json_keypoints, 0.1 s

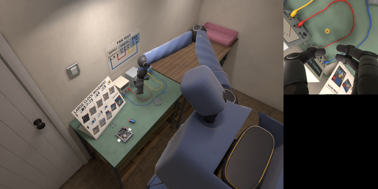R 740 -296 104, 26 -2 -96, -84 49 -24, 28, tips 0 -26 159, 15 24 160, -15 24 160. Base. Camera 2 434 1233, 44 -48 -76, -74 -68 -1
{"arm": {"points": [708.6, -294.2, 219.3, 760.5, -307.6, 109.3, 720.3, -284.4, 97.9], "thumb": [0.0, -25.9, 158.8], "index": [15.2, 24.3, 160.0], "middle": [-15.2, 24.4, 160.2]}, "base": [0.0, 0.0, 0.000]}

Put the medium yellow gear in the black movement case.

{"arm": {"points": [741.1, -322.0, 192.0, 776.3, -336.7, 75.8, 736.3, -311.1, 70.3], "thumb": [0.0, -26.2, 158.8], "middle": [-15.2, 24.0, 160.2]}, "base": [0.0, -0.1, 0.000]}
